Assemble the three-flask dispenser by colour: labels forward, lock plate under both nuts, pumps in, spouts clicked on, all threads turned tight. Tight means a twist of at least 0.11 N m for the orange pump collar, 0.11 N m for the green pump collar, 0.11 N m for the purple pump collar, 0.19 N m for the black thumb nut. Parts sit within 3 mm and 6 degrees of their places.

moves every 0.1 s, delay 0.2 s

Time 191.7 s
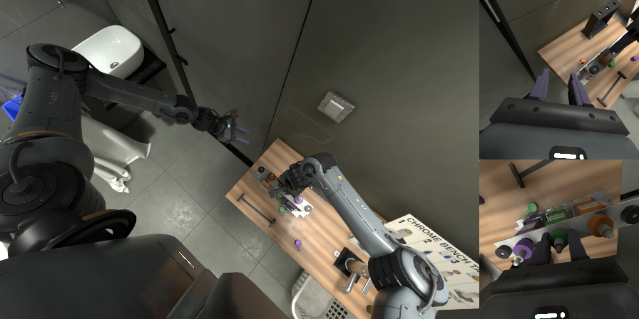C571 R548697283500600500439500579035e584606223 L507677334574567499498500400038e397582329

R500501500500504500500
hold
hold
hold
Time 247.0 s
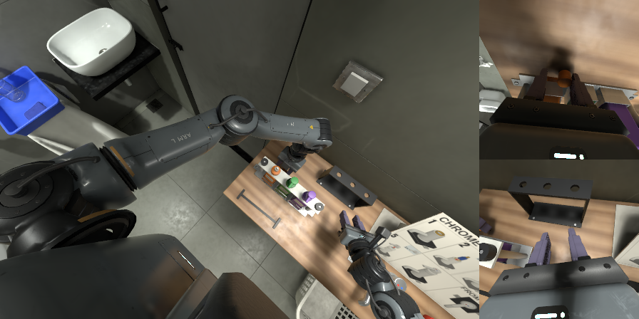C571 R604672254527567569593500464036e609578149 L549691302483597481573500432045e498589305

L499448500499497500500e493452520
L499448499499486500500e486457521
L500452498500473501500e479469520
L500458498500464501500e475479523
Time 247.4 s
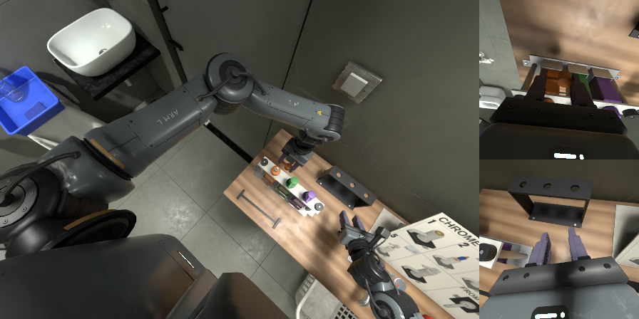C571 R597676254527567569593500464036e601581149 L543670303485597480579499438045e487570318

L499465497499460500500e469482523
L494470494499458500500
L488475491499457500500
L481483488499457501500
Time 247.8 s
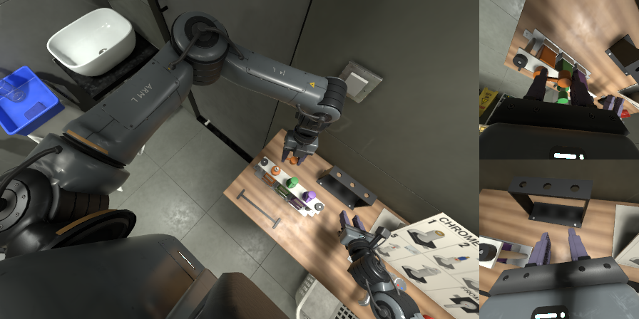C571 R604672254527567569593500464036e609578149 L549652301497597475599499484045e484560324

L477491486499458501500
L478501486500460500500
L481507487500464500500e474511508
L487509491499475500500
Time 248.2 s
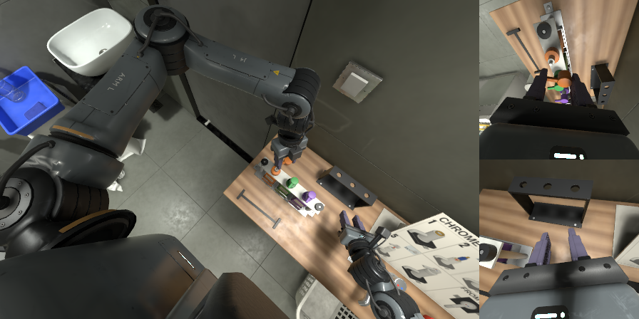C571 R604672254527567569593500464036e609578149 L540645296513597477588500547045e466562334

L493507496499485500500
L497505499499492501500
hold
hold
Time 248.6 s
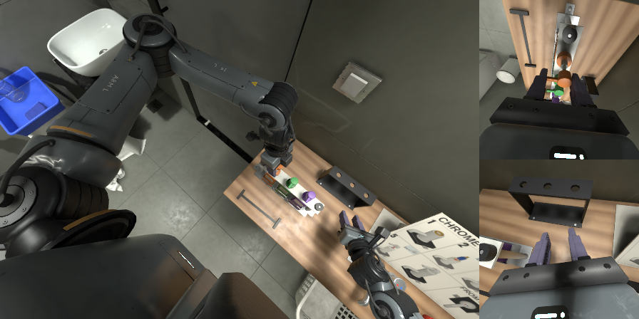C571 R597676254527567569593500464036e601581149 L529653293519596482568500574045e451571337

L500500500
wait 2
L500503500501500499500
L500506500
L500507500501501500500
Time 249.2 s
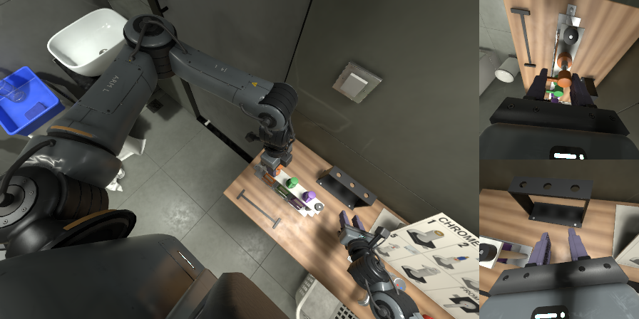C571 R597676254527567569593500464036e601581149 L529653293519596482567500574045e451571337

L500507500
L500506500500500500500
L500506500
L500506500
